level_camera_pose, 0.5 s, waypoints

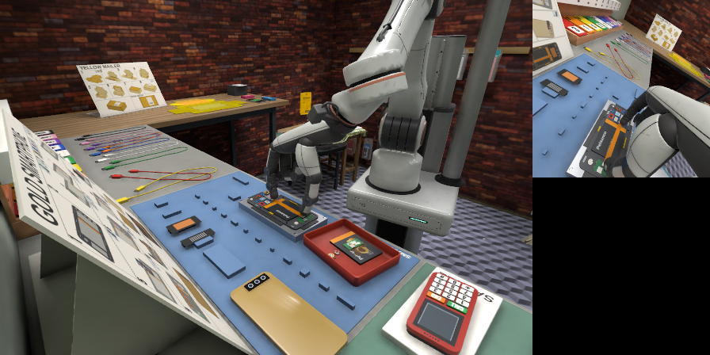R 45 302 555, -9 99 -8, -64 0 76, 48, tips 21 19 177, 21 114 178, 9 63 92, -14 60 81, -31 59 74. Base. Camera 344, 0 41 91, 100 1 0
R511575389491599492436500576048t500500500i500500500m500500500r500500500l500500500 B500500500

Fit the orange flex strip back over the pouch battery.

R511575389491599492435500576053t501496500i500504500m500499514r500498511l500498509
